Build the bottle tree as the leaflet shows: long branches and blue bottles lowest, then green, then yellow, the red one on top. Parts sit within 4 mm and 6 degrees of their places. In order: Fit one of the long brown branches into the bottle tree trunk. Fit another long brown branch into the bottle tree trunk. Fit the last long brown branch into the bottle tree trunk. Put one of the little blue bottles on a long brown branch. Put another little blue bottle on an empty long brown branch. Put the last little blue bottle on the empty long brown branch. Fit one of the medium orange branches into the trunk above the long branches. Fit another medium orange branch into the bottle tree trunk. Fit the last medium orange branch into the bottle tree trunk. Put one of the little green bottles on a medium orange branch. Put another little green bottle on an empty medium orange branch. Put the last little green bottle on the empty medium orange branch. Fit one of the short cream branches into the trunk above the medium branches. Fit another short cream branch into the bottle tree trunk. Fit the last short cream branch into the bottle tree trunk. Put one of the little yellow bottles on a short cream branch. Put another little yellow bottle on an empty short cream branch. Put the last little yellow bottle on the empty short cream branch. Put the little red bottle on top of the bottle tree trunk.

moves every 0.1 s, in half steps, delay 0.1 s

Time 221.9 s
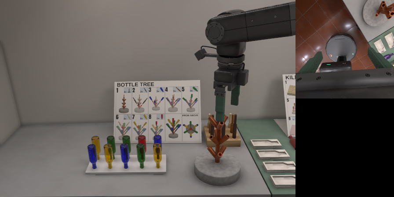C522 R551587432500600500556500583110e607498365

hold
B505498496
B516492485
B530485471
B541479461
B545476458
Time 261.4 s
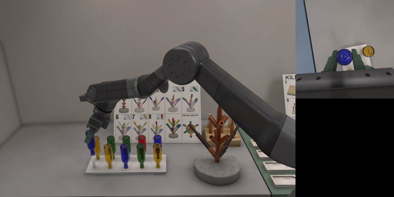C522 R435640501452588508518501598032e525550438

R576420474487504477500
R596436483485504474500
R612452497485504474500
R617462510486504473500
R619470519486504473500
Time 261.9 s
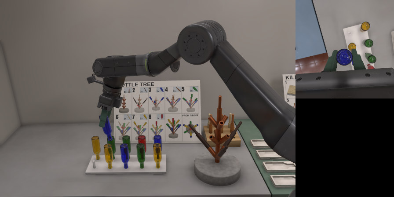C522 R455622496471596498522509597032e535536434

R619474526486504473500
R619478532488504471500
R617480533488506471500
R617484536488506471500
R616488538488504471500
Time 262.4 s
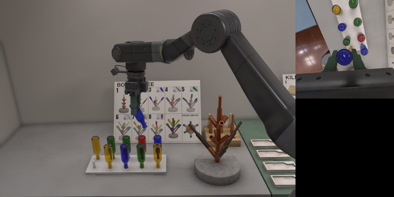C522 R486615503495599488529513595032e544531440

R618494540489504473500
R612498537492504476500
R591506525495502484500
R565512512497500490500
R535508503499500496500
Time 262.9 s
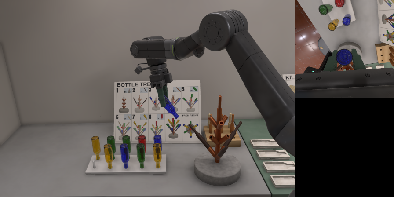C522 R514614513515597479535514592032e551532448

R513502500
hold
hold
R500498497
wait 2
R499498496
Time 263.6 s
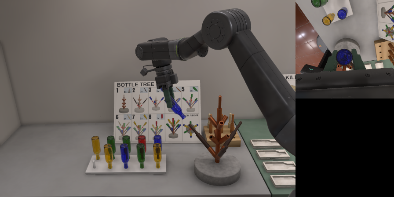C522 R519616513517596479536514592032e552532448

hold
hold
hold
R510506497498502501504
R518516494
R521520491498502501500
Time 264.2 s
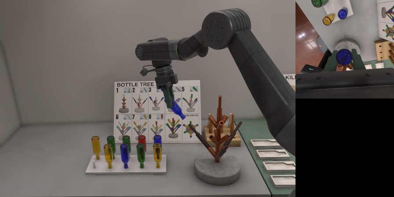C522 R519616513517596479536514592032e553532448

R520518490
R515516490
R513512490
R513512490
R515514490
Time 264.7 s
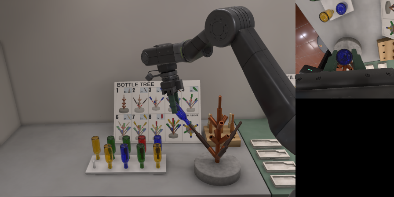C522 R524621511516596477537516592032e554530448

R520520487
R522524486
R523524484
R522522486
R517518489
